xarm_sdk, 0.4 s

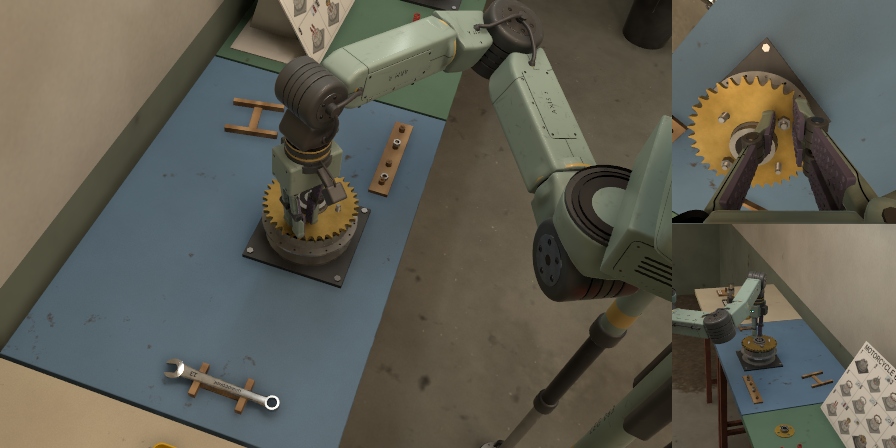R 616 53 105, 0 0 -100, 51 86 0, 18. Base. Camera 337 621 903, 23 -57 -79, -89 -46 8
arm.set_servo_cartesian([615.8, 52.6, 105.5, 180.0, -0.2, 149.6])
arm.set_gripper_position(130)
base.move(0.0, 0.0, 0.0)

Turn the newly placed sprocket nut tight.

arm.set_servo_cartesian([616.9, 54.6, 105.4, 180.0, -0.2, 124.8])
arm.set_gripper_position(59)
base.move(0.1, 0.0, 0.0)
